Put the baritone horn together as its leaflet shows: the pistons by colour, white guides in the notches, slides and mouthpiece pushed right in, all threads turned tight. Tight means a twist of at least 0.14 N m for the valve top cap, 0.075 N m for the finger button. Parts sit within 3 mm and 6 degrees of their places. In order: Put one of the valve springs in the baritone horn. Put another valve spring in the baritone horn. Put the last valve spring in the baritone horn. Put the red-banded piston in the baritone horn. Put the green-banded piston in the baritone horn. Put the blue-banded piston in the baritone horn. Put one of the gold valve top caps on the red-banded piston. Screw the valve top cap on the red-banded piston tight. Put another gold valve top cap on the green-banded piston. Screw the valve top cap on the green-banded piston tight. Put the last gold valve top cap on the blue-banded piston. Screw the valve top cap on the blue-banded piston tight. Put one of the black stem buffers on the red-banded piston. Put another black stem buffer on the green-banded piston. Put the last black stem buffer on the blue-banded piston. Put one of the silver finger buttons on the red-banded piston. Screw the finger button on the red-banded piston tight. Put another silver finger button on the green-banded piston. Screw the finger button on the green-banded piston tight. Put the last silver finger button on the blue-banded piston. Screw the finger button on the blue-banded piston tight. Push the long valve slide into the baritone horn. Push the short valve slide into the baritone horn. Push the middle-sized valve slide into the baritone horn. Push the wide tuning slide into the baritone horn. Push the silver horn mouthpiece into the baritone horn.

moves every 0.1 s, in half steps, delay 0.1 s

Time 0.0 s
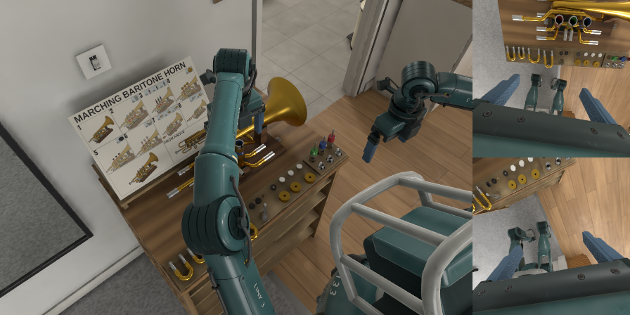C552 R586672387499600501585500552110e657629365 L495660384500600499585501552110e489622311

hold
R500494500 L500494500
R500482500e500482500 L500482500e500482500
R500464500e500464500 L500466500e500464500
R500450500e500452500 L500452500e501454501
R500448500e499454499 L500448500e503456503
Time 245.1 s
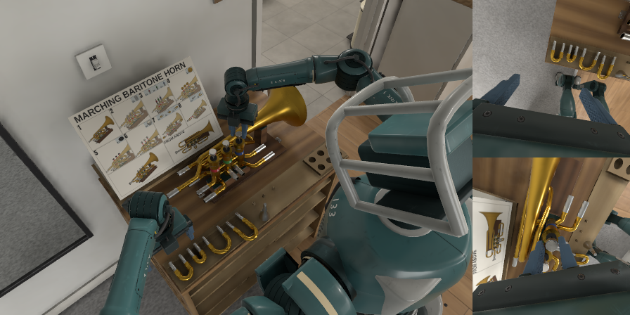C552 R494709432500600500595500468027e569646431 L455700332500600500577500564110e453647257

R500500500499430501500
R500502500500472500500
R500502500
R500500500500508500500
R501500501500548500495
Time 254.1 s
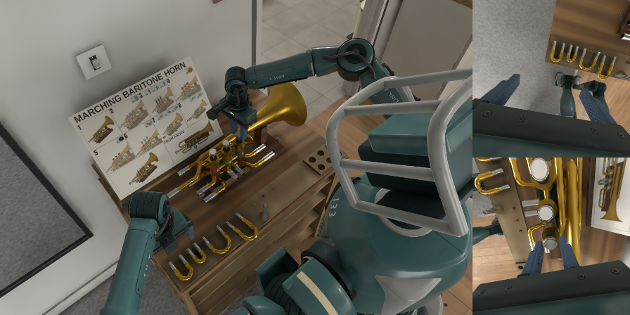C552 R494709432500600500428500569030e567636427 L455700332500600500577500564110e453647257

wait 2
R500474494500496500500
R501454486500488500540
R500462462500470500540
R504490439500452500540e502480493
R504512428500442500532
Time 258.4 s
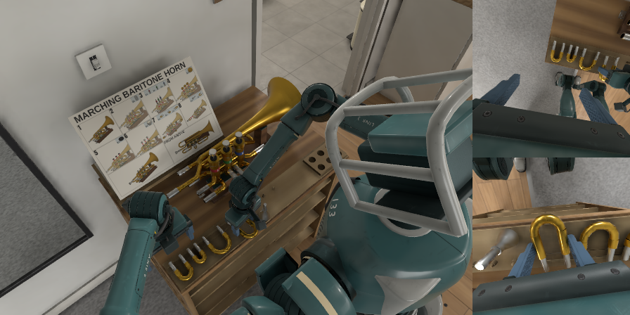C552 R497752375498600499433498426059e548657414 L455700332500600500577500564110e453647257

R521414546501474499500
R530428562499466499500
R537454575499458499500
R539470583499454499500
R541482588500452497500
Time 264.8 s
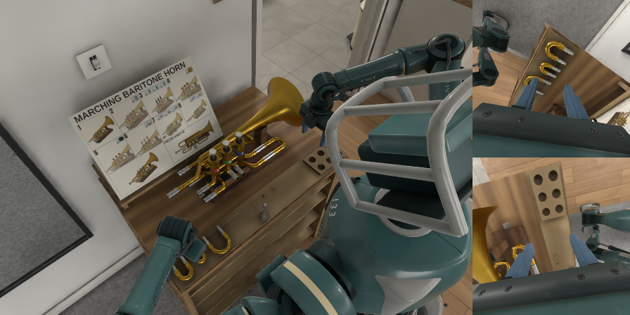C552 R557716434499600500565501424066e627642439 L461728345497598521411488543047e450653260

R598466479 L509556519510396488500
R584470482 L509556519510396488500
R568476485 L509560519509398489500
R539486491 L508558514509414492500e487524556
L507556510507432493500
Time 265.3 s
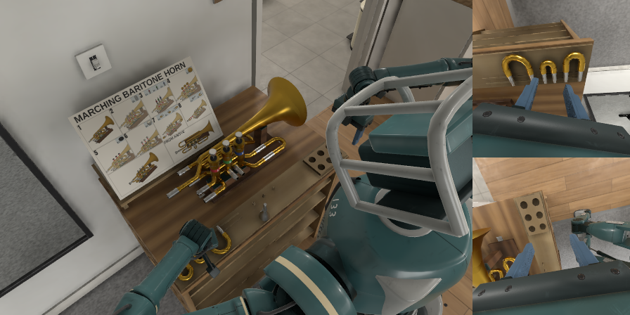C552 R578708430499600500564501424066e652649429 L464743349486597521411497455047e446658272

L503534506504460496500
hold
hold
hold
L500522503
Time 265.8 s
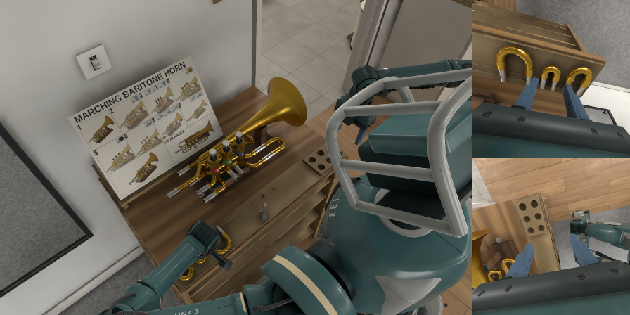C552 R579708430500600500565500424066e654650428 L465748350483597520424500435047e445662279

L501542504501498499500
L501550501
L500542500
L500526500
hold
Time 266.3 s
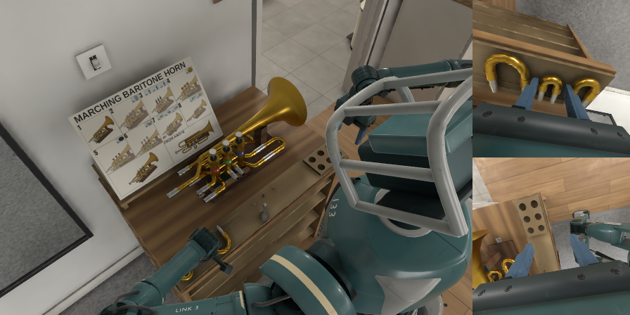C552 R579708430500600500565500424066e654650428 L465757351483597520425501434047e444666282

hold
L500500500500502500488
hold
L500500500500500500500
hold
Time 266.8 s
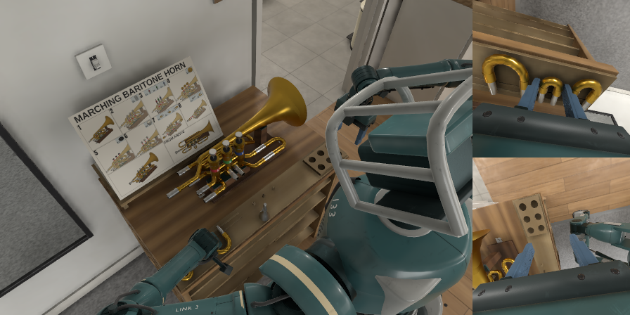C552 R579708430500600500565500424066e654650428 L465758351483597520424501435041e444667282

hold
hold
L508478509500500500490
L518458522e497482517
L535452544e495484548
L550464563e496492578
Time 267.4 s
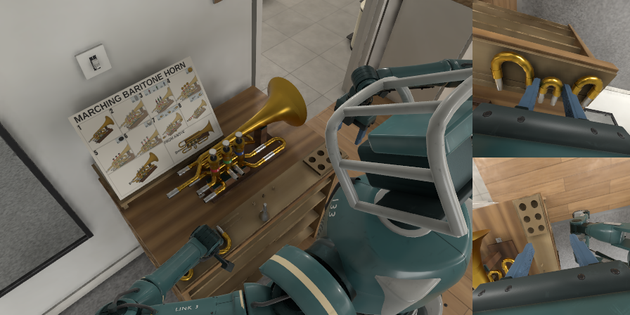C552 R579708430500600500565500424066e654650428 L466756352483597520424501435041e444665283

L561472574e499496596
L566474580e506498604
L568474582e515502604
L568474582501500499500e522502600
L568476582e529498599
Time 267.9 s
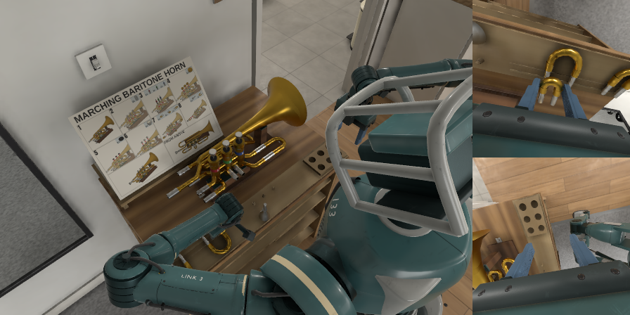C552 R579708430500600500565500424066e654650428 L480747369483597520424500435041e445664308

L568474585
L566474583
L565476579
L558478569
L545482554
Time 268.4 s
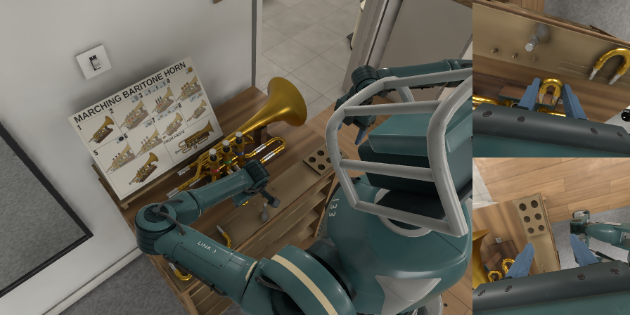C552 R579708430500600500565500424066e654650428 L499740392483597520424500435041e455664332

L526490531e524496532
Le508492512
hold
hold
L500498503
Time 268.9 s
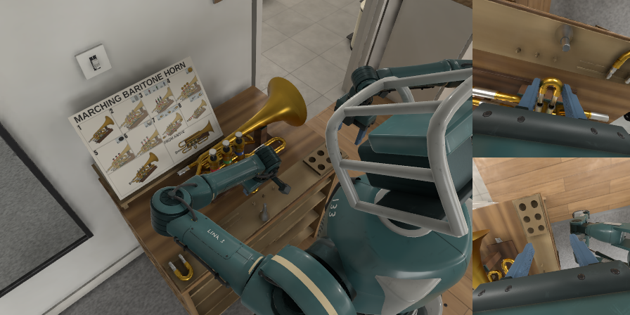C552 R579708430500600500565500424066e654650428 L505738400483596520424501435041e461663340

L496500504
L493500507
L491502508
L491500508
L491500508499502501500
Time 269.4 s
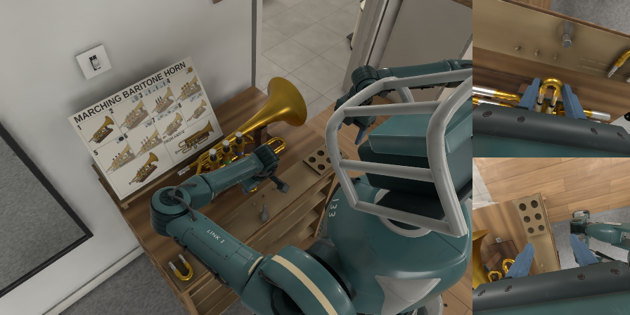C552 R579708430500600500565500424066e654650428 L504737401483596520424501435041e461663340

L491500508
L493500510
L493500510
L491500508
L491500508
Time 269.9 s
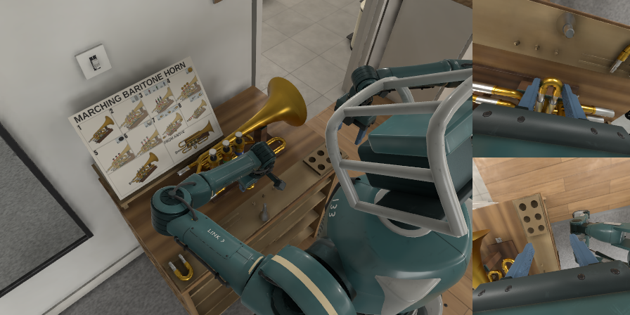C552 R579708430500600500565500424066e654650428 L502738403483596520424500435041e461663340

L491500508
L491500508
L491500508
L491500508
L491500508
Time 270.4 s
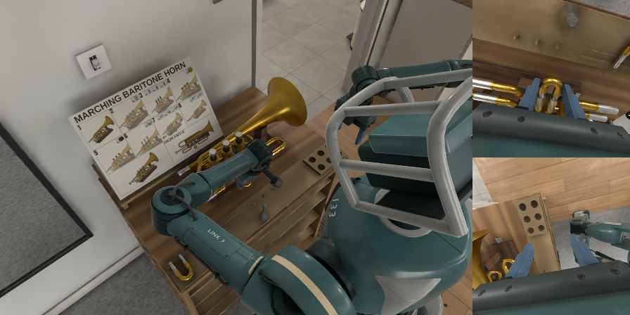C552 R579708430500600500565500424066e654650428 L500738405483597520424500435041e461664340

L491500508
L491500508
L490500510
L493500507
L496500504
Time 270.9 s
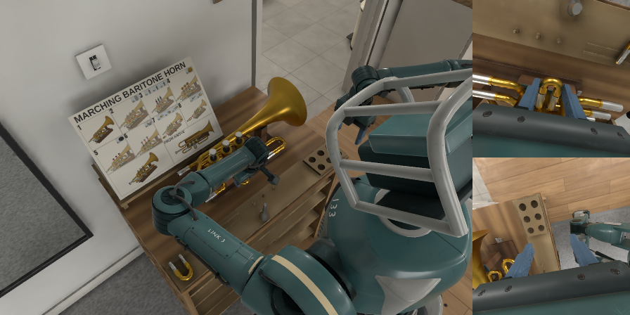C552 R579708430500600500565500424066e654650428 L498738408483597520424500436041e461664340

hold
hold
L500500500500500500500
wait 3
L499500501500500500510
L499500501500500500507
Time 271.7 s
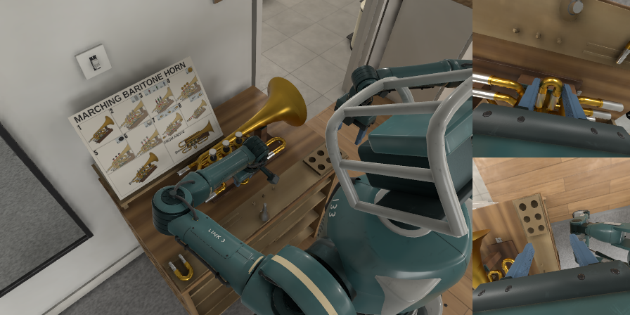C552 R579708430500600500565500424066e654650428 L498738408483597520424500435041e461664341

hold
hold
L500492497
L495468494
L481456480499500499475
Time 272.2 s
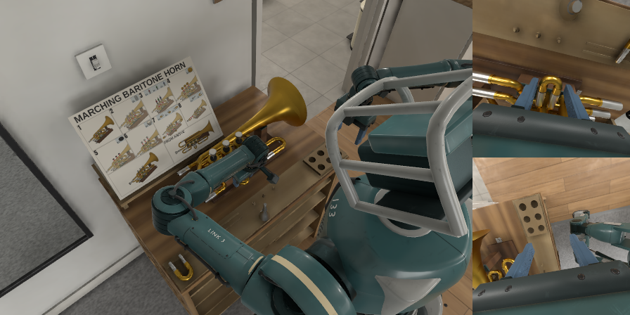C552 R579708430500600500565500424066e654650428 L498736408483597519424500435048e461664340

L464470449496500496500
R500500500 L449494422495500494500
L441510407493498493500
L440514403490500493500
L440516403490500493500e461498400
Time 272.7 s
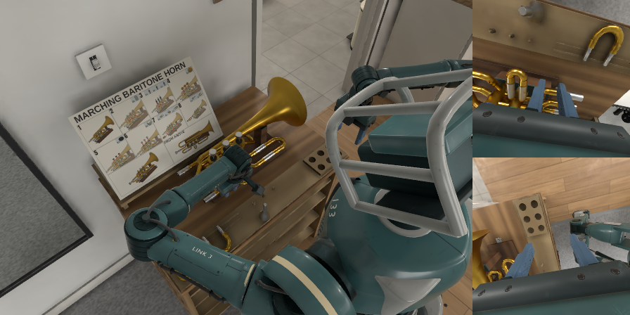C552 R579708430500600500565500424066e654650428 L486732391488598516424501435023e451660325

L438516402490500493500e470492400
L437516400490500493500
L437516400490500493500
L438516402490500493500
L438520402490500493500
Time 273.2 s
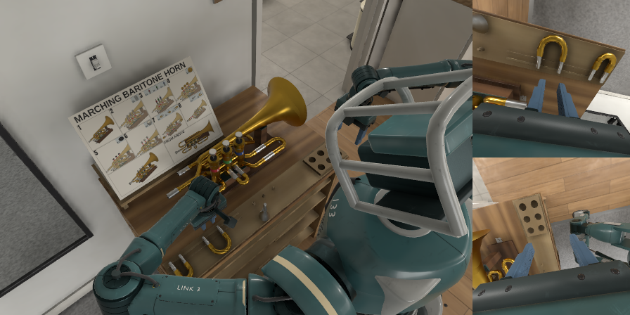C552 R579708430500600500565500424066e654650428 L470736366495600508424501435023e444660298

L440528403490500493500
L447540413492498494500
L461554438493498496500
L479552465496500498500e503508486
L489530485
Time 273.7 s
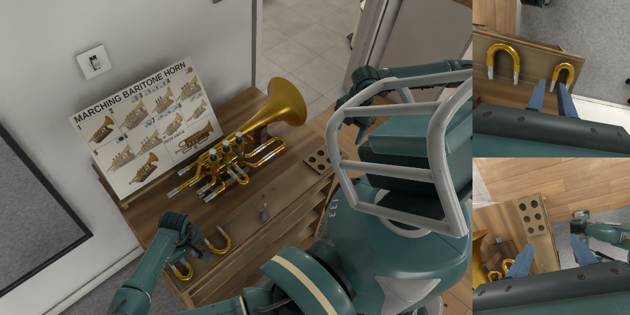C552 R579708430500600500565500424066e654650428 L458745346500600502424502434023e445663275

L497508497
L500500500
hold
L500508500
L501528501
L501546501
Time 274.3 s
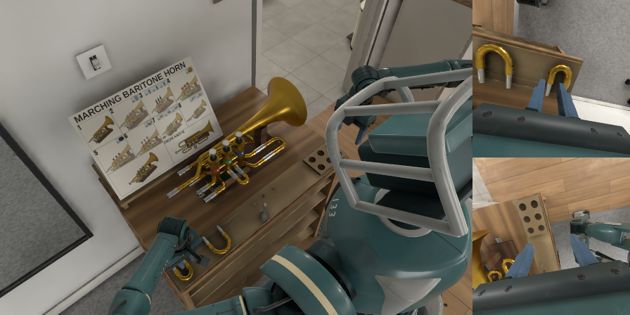C552 R579708430500600500565500424066e654650428 L457749344500600501424501435023e445663275

L499550501
L500542500
L500522500
hold
hold
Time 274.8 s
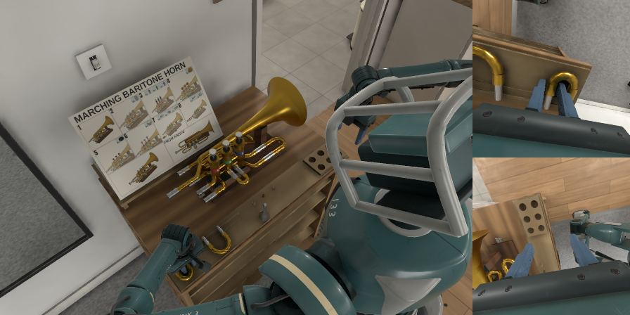C552 R579708430500600500565500424066e654650428 L457759344500600501424501435023e445667279

L500500500500500500487
hold
hold
hold
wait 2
L501478507500512500490
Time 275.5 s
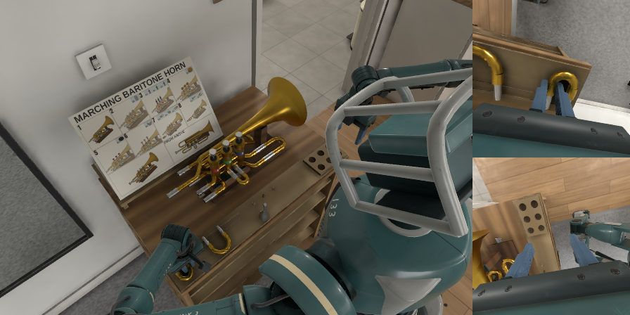C552 R579708430500600500565500424066e654650428 L457759344500600501424501435015e445667279

L501456518500524500500
L500454533501540501500
L503466541500554500500
L503474547500560500500e494486544
L501476548500560503500
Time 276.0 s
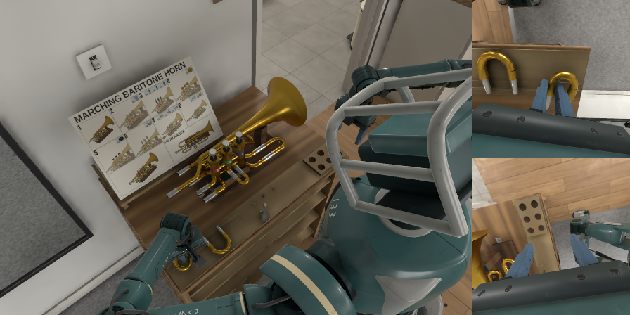C552 R579708430500600500565500424066e654650428 L457752349500600502412501452015e444664282

L501476548501562501500
L501478545500560500500
L501480548501560501500
L501480548500562503500
L503480547500562503500
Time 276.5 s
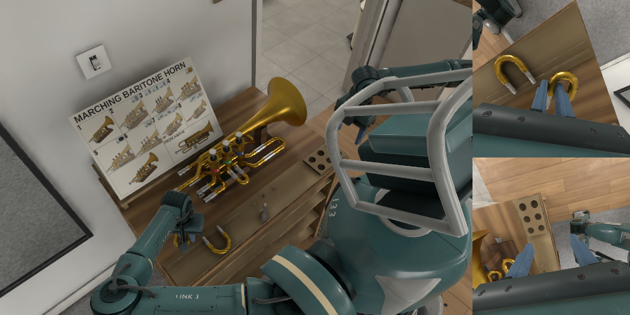C552 R579708430500600500565500424066e654650428 L457745362501600502401500511015e444662293

L503480547501562501500
L500480547501562501500e504488545
L500480547499560501500
L501482540499552501500
L502486531501542501500
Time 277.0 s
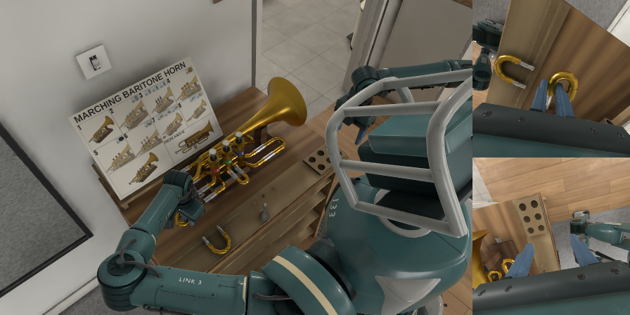C552 R579708430500600500565500424066e654650428 L458740375500600501421499561015e445659304

L501492518501524501500
hold
hold
hold
L503500500
L506500503
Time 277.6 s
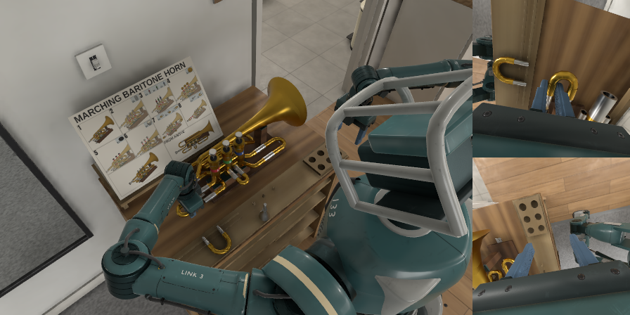C552 R579708430500600500565500424066e654650428 L458738379500600502435499576015e445659307

L508500506
L508500509499500499500
L508500509
L508500509
L510498507
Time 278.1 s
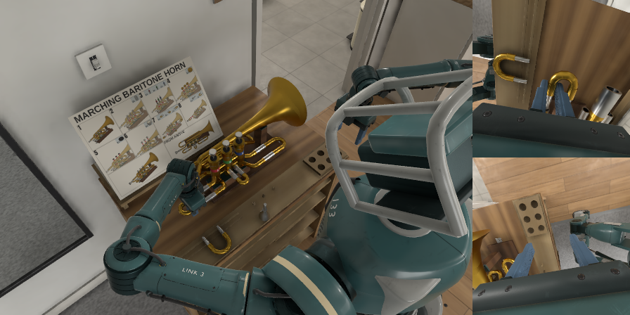C552 R579708430500600500565500424066e654650428 L460738380501600501435500576015e446659309

L512500510
L508500509
L508500509
L508500509
L510500507
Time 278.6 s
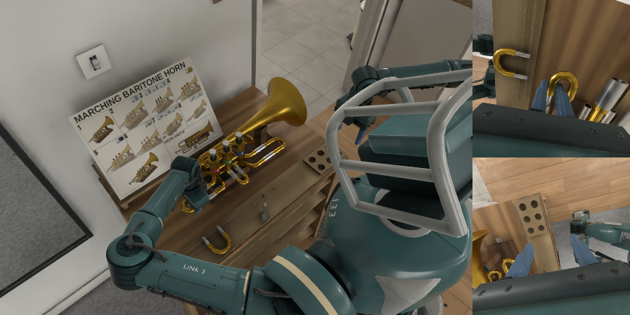C552 R579708430500600500565500424066e654650428 L462738382501600501435500576015e446659312

L508500509
L508500509
L508500509
L510500507
L511500509
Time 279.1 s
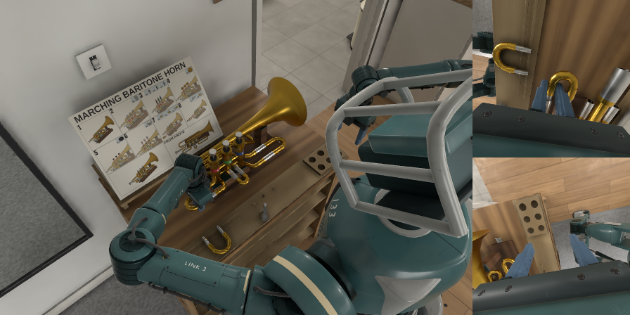C552 R579708430500600500565500424066e654650428 L465738384501600501435500576015e447660314

L510500510
L508500509
L505500506501500499500
hold
hold
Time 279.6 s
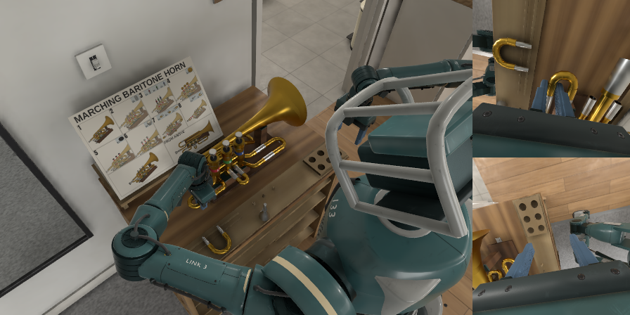C552 R579708429500600500565500424066e654650428 L466738386500600501435500576015e448660316

L500500500500500500500
hold
hold
L501500501
L500500500
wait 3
L500500500500500500510
L500500500500500500507
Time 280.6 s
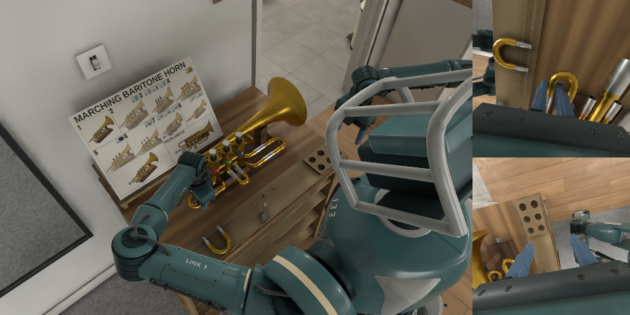C552 R579708430500600500565500424066e654650428 L466738386501600501435500576015e447660316

hold
hold
L500496500
L503474500500496500500
L506450497501490499500
L509454486501470499500
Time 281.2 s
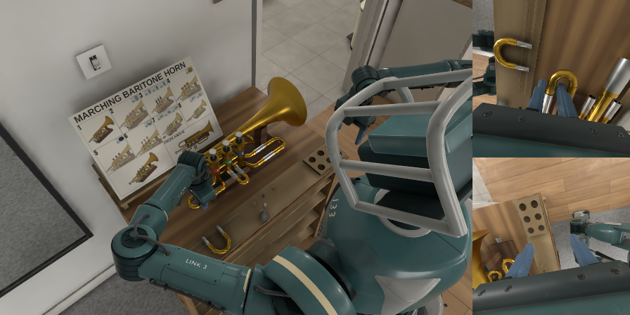C552 R579708430500600500565500424066e654650428 L466736386501600501434500575022e447659315

L509478472500450500504
L508500462499438499500
L509514459499436499500
L510520461499436499500
L510524461499436499500e494506473
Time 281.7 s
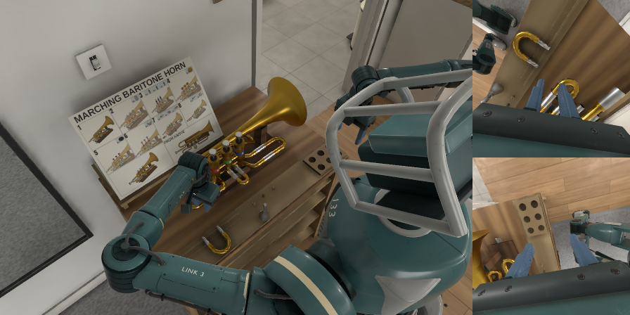C552 R579708430500600500565500424066e654650428 L469731379501600501409500541026e445657309

L510526461500436497500e495504472
L510528461500436500500
L510528461500436500500
L510526461500436500500
L510532461499436499500
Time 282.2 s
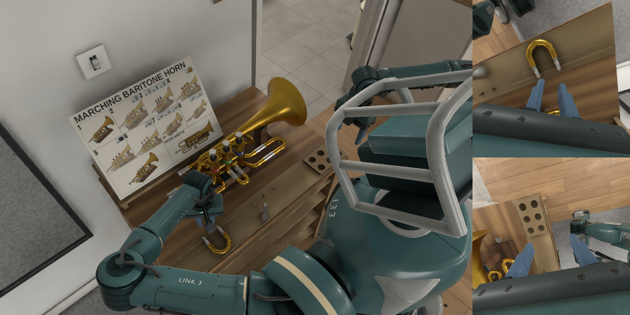C552 R579708430500600500565500424066e654650428 L471738369500600501401500485026e444659301

L510534461499436499500
L508538465499444499500
L507536472501456499500e501512486
L505526485500474500500e499504493
Le500504500
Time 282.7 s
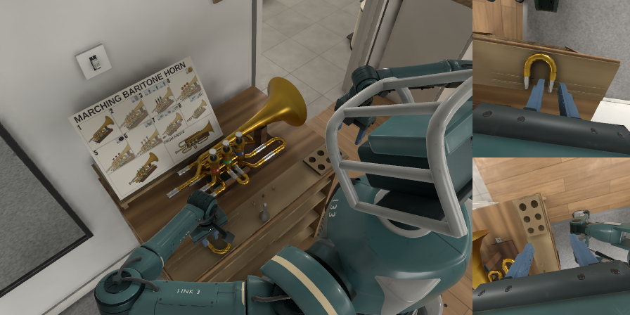C552 R579708430500600500565500424066e654650428 L473747359500600501422501438026e444663295

hold
hold
L499522499
L500544500
L501552499
